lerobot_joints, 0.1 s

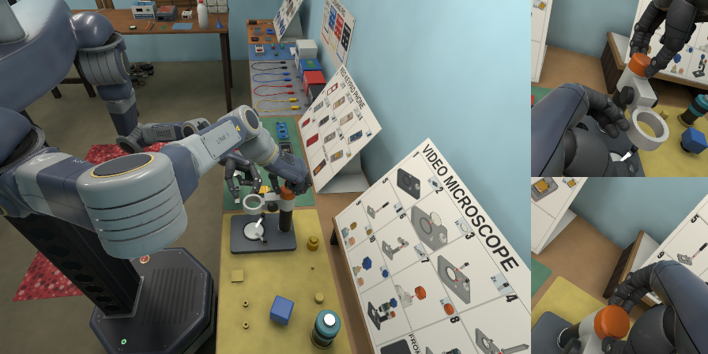R joints 26 107 -106 96 68 -61 80, 553 -75 197, 0 0 -100, 100 1 0, 32, tips 13 23 124, 25 69 125, 6 70 125, -10 43 56, -22 42 51. L joints -81 -10 59 115 30 -46 49, 440 -32 141, 9 -86 -50, -99 -11 0, 29, tips 15 -24 124, 23 -69 125, 6 -69 125, -10 -40 66, -22 -39 60. Torso joints 589. Base. Camera 461 -567 739, 5 70 -71, 100 -6 1
{"right_j1.pos": 26.0, "right_j2.pos": 107.3, "right_j3.pos": -106.3, "right_j4.pos": 95.8, "right_j5.pos": 67.6, "right_j6.pos": -60.9, "right_j7.pos": 80.2, "right_grip.pos": 33, "right_thumb_x.pos": 13.0, "right_thumb_y.pos": 22.6, "right_thumb_z.pos": 123.8, "right_index_x.pos": 24.6, "right_index_y.pos": 68.6, "right_index_z.pos": 125.5, "right_middle_x.pos": 6.1, "right_middle_y.pos": 69.6, "right_middle_z.pos": 125.2, "right_ring_x.pos": -10.0, "right_ring_y.pos": 43.1, "right_ring_z.pos": 56.1, "right_little_x.pos": -22.0, "right_little_y.pos": 41.7, "right_little_z.pos": 51.0, "left_j1.pos": -81.4, "left_j2.pos": -10.2, "left_j3.pos": 58.6, "left_j4.pos": 115.3, "left_j5.pos": 30.5, "left_j6.pos": -45.7, "left_j7.pos": 48.9, "left_grip.pos": 31, "left_thumb_x.pos": 15.1, "left_thumb_y.pos": -24.4, "left_thumb_z.pos": 124.4, "left_index_x.pos": 23.4, "left_index_y.pos": -68.9, "left_index_z.pos": 124.8, "left_middle_x.pos": 6.0, "left_middle_y.pos": -68.8, "left_middle_z.pos": 125.3, "left_ring_x.pos": -9.6, "left_ring_y.pos": -40.4, "left_ring_z.pos": 66.3, "left_little_x.pos": -21.5, "left_little_y.pos": -39.0, "left_little_z.pos": 60.1, "t1.pos": 588.8, "forward.pos": 0.0, "left.pos": 0.0, "turn_left.pos": 0.0}

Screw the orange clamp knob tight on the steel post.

{"right_j1.pos": 24.1, "right_j2.pos": 107.4, "right_j3.pos": -106.6, "right_j4.pos": 95.5, "right_j5.pos": 66.9, "right_j6.pos": -64.3, "right_j7.pos": 85.2, "right_grip.pos": 17, "right_thumb_x.pos": 23.4, "right_thumb_y.pos": 52.6, "right_thumb_z.pos": 113.8, "right_index_x.pos": 21.6, "right_index_y.pos": 50.6, "right_index_z.pos": 119.5, "right_middle_x.pos": 5.5, "right_middle_y.pos": 54.4, "right_middle_z.pos": 119.1, "right_ring_x.pos": -10.1, "right_ring_y.pos": 42.9, "right_ring_z.pos": 56.0, "right_little_x.pos": -21.5, "right_little_y.pos": 41.3, "right_little_z.pos": 51.3, "left_j1.pos": -81.4, "left_j2.pos": -10.3, "left_j3.pos": 58.5, "left_j4.pos": 115.3, "left_j5.pos": 30.5, "left_j6.pos": -45.6, "left_j7.pos": 48.9, "left_grip.pos": 31, "left_thumb_x.pos": 15.2, "left_thumb_y.pos": -24.3, "left_thumb_z.pos": 124.5, "left_index_x.pos": 24.4, "left_index_y.pos": -68.9, "left_index_z.pos": 124.8, "left_middle_x.pos": 5.9, "left_middle_y.pos": -68.9, "left_middle_z.pos": 125.4, "left_ring_x.pos": -9.6, "left_ring_y.pos": -40.7, "left_ring_z.pos": 66.4, "left_little_x.pos": -21.4, "left_little_y.pos": -39.0, "left_little_z.pos": 60.1, "t1.pos": 588.8, "forward.pos": 0.0, "left.pos": 0.0, "turn_left.pos": 0.0}
